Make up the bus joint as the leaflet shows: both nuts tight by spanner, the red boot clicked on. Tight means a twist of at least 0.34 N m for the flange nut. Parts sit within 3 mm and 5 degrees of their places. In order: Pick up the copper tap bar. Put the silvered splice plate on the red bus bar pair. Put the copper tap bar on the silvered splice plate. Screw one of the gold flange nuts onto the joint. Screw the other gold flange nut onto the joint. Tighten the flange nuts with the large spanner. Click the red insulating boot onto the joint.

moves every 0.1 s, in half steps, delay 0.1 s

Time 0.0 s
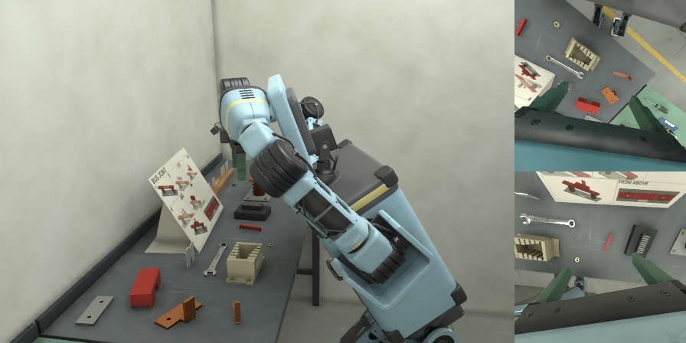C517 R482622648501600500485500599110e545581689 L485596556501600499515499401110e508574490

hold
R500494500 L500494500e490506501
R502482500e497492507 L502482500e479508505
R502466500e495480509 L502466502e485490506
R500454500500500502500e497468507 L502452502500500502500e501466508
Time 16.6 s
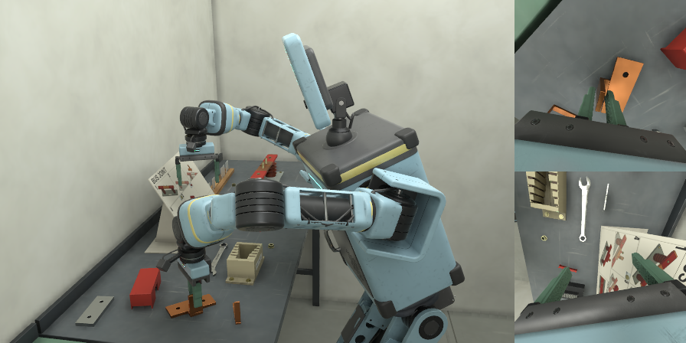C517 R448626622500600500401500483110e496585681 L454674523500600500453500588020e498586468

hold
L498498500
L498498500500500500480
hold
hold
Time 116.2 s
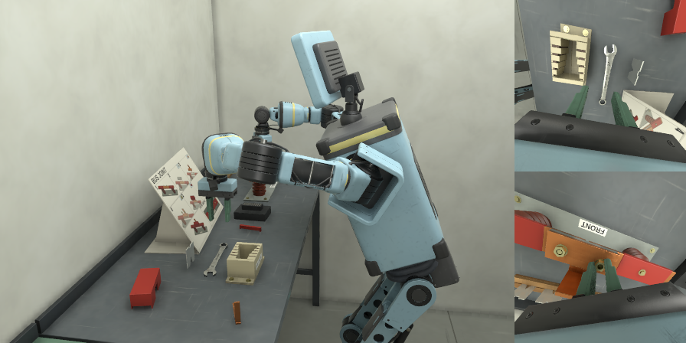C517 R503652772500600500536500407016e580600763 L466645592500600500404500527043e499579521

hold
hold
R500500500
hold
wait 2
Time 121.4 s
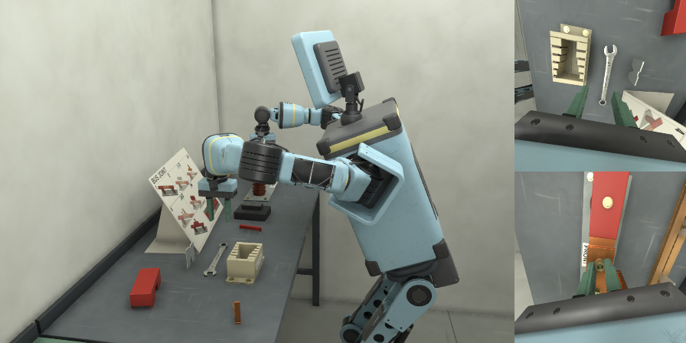C517 R503652772500600500400500497016e580601763 L467645591500600500404500527043e499579521

R500500500498618500500
R500500500498618500500e500496500
R500500500498620498500
R500500500498620498500
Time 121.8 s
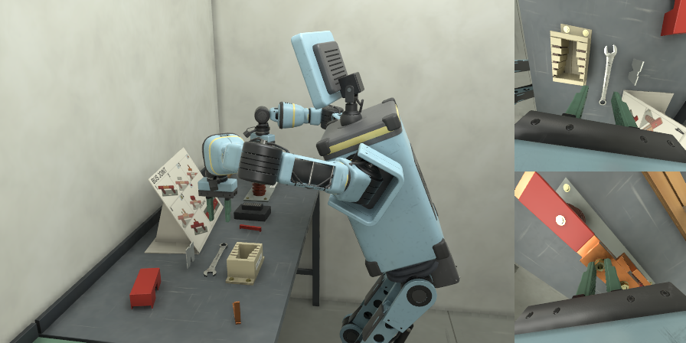C517 R503652772500600500433500575016e580601763 L467645591500600500404500527043e499580521

R500500500498620500500e500498500
R500500500498618500500
R500500500498618500500
R500500500498618500500e498498500
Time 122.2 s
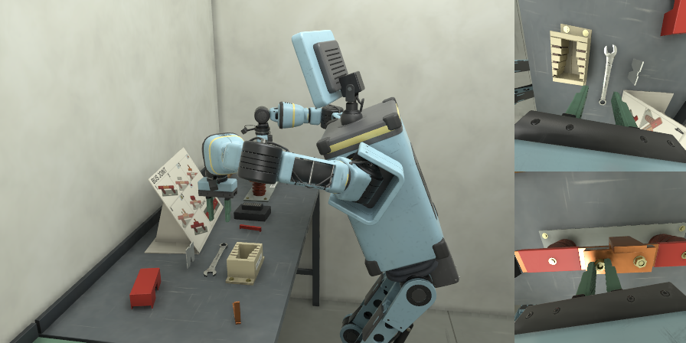C517 R503652772500600501515499599016e580601763 L467645591500600500404500527043e499579521

R500500500496618501500
R500500500496618501500
R500500500496620501500e498496500
R500500500498618498500
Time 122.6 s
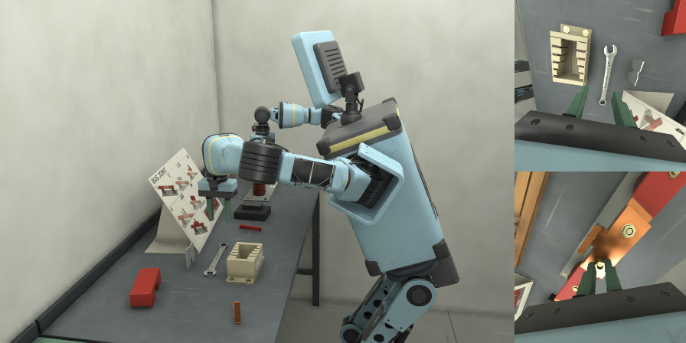C517 R503652772500600500585500553016e580601763 L467645591500600500404500527043e499579521

R500500500498618498500
R500500500498618500500
R500500500498620500500e500494500
R500500500498618500500
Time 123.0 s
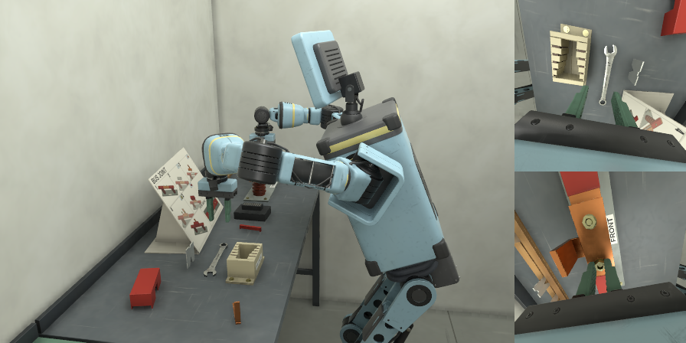C517 R503652772500600500595500468016e580601763 L467645591500600500404500527043e499579521

R500500500498618500500
R500500500498614498500
R500500500498574498500
R500500500500530500500
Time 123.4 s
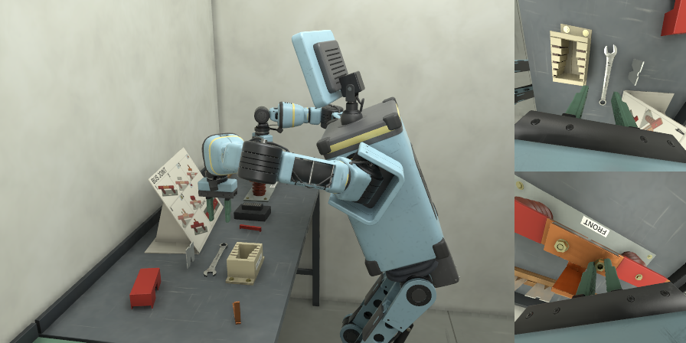C517 R503652772500600500541500409016e580600763 L467645591500600500404500527043e499579521

hold
hold
R500500500500500500509
hold
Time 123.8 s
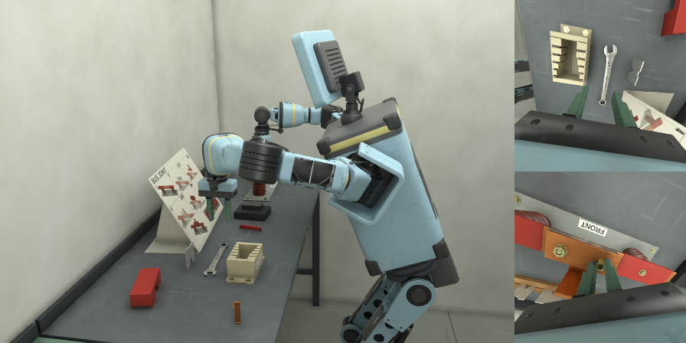C517 R503652772500600500536500407019e580600763 L467645591500600500404500527043e499579521

R500500500500494500500
R500500500500456500500
R500500500502410500500e500496500
R500500500502388502500
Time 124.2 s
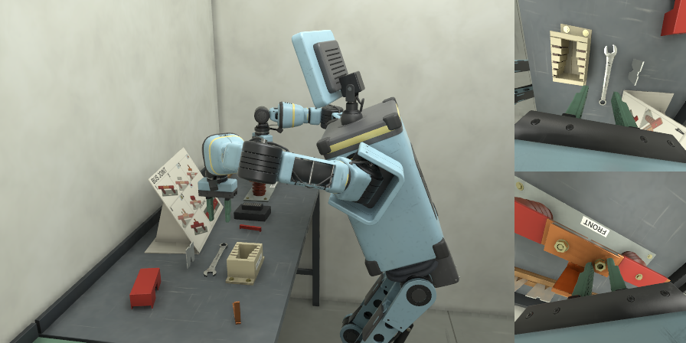C517 R503652772500600500555500416025e580601763 L467645591500600500404500527043e499579521

R500500500502382502500
R500498500502382500500e502500500
R500500500502380500500
R498500500500382500500
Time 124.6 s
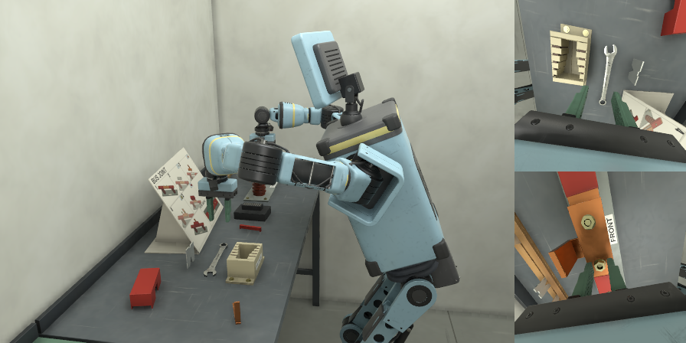C517 R503652772500600500599500488025e580600763 L467645591500600500404500527043e499580521

R500502500502382500500e502500500
R500500500502382502500
R500498500502380502500
R500500500502382500500e500500500
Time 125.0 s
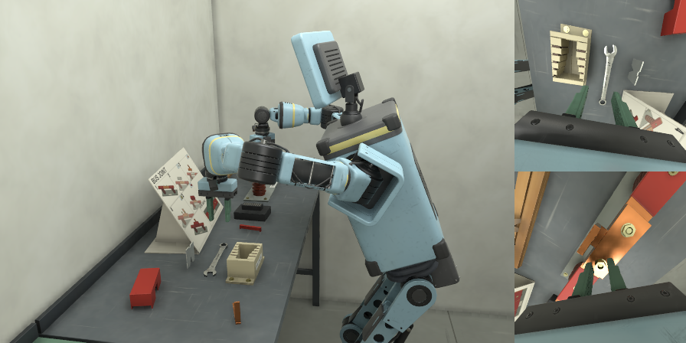C517 R503652772500600500573500568025e580601763 L467645591500600500404500527043e499580521

R500500500502382500500
R500500500502382500500
R500500500502382500500e498496498
R500502500502382500500
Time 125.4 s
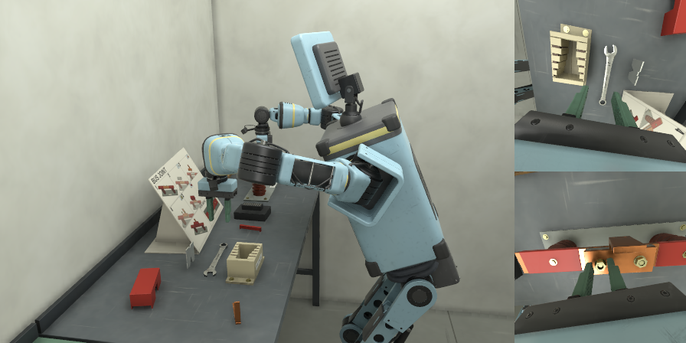C517 R503652772500600500495500600025e580601763 L467645591500600500404500527043e499580521

R500500500502380502500
R502506500502380500500
R500498500502382500500e498496500
R500498500502382500500
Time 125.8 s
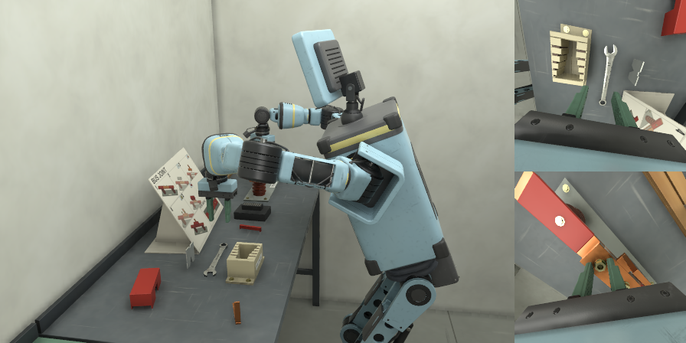C517 R503653772500600500420500560025e580601763 L467645591500600500404500527043e499579522

R500498500502382502500
R500498500500382502500
R500502500502382500500e502500500
R500500500502380500500
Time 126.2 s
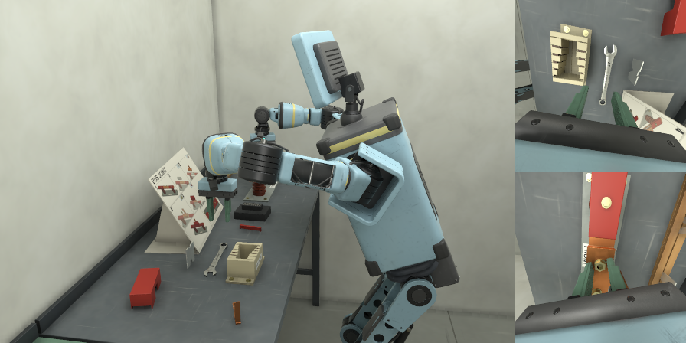C517 R503652772500600500403500477025e580601763 L467645591500600500404500527043e499579521

R500498500502386500500
R500500500500426500500
R500500500500472502500
hold
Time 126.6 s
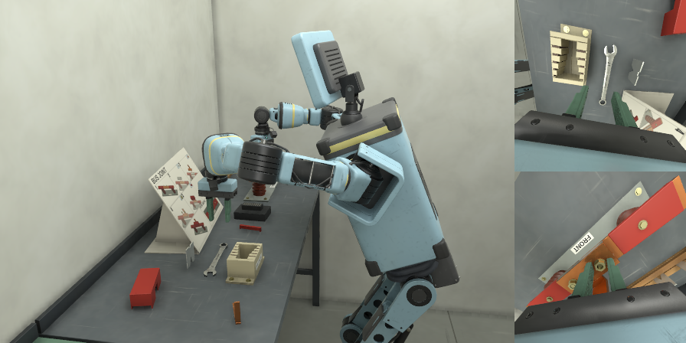C517 R503652772500600500437500423025e579602763 L467645591500600500404500527043e499579521

R500500500500500500500
hold
R500502500500500500489
hold
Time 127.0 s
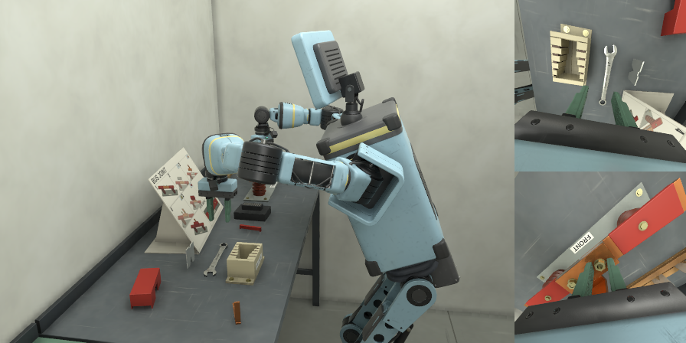C517 R503652771500600500437500422024e580602763 L467645591500600500404500527043e499579521

hold
hold
R500500500500506500500
R500500500500544500500e500492500
R500500500498588498500
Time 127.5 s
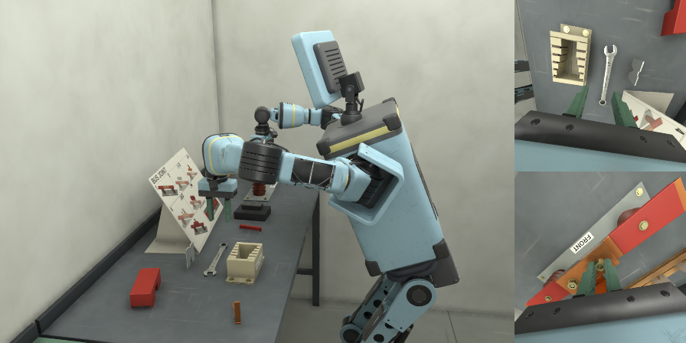C517 R503652772500600500436500423016e580602763 L467645591500600500404500527043e499579521

R500500500498612498500
R500500500498618500500
R500500500498620500500e500496500
R500500500498618498500
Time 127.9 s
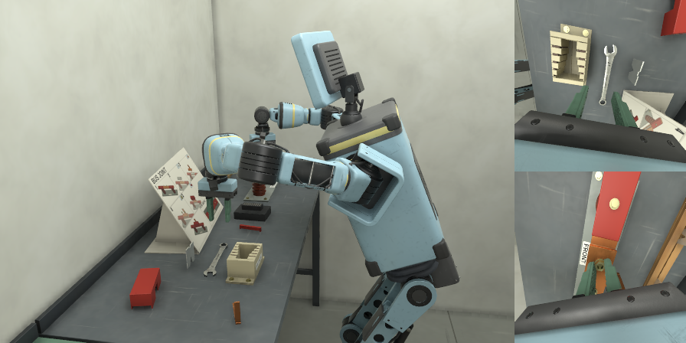C517 R503652772500600500401500486016e580601763 L467645591500600500404500527043e499580521

R500500500498618498500
R500500500498620500500
R500500500498620500500e498494500
R500500500498618498500
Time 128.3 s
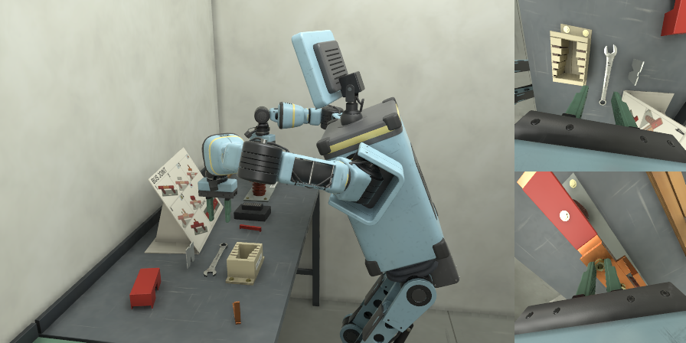C517 R503652772500600500426500567016e580601763 L467645591500600500404500527043e499579521

R500500500498618498500
R500500500498618500500
R500500500498620500500
R500500500498620500500e500494500
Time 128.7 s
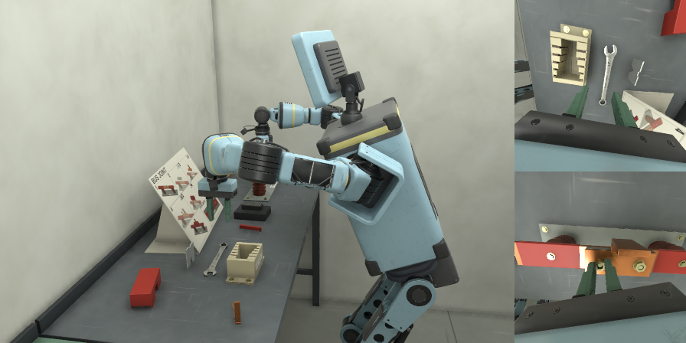C517 R503652772500600501503499600016e580601763 L467645591500600500404500527043e499579521

R500500500498618498500
R500500500496618501500
R500500500498618500500
R500500500498618500500e500496500
